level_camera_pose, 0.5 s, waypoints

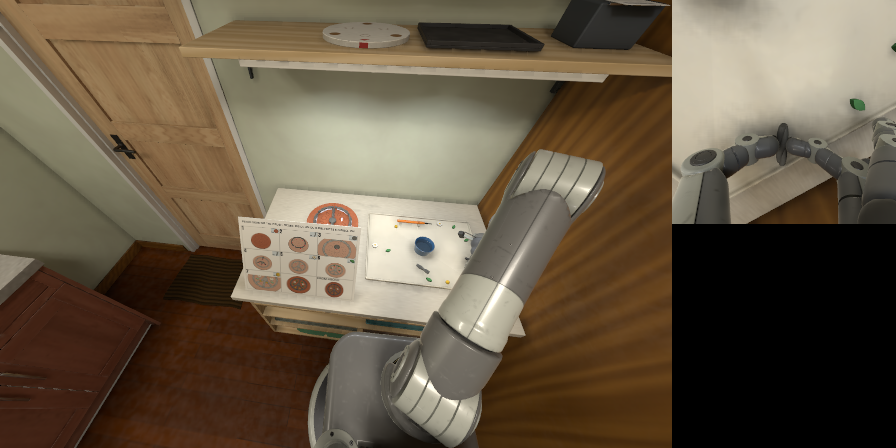R 568 826 478, 9 99 12, 61 -15 77, 7, tips 0 -18 158, 30 116 165, 0 12 160, -30 115 165. Base. Camera 1702, 0 77 63, 100 0 0
R642707370509599512561485577007t500500500i500500500m500500500r500500500 B500500500

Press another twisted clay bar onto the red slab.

R638695371510599512562485577000t500504498i500488507m500494497r500493505
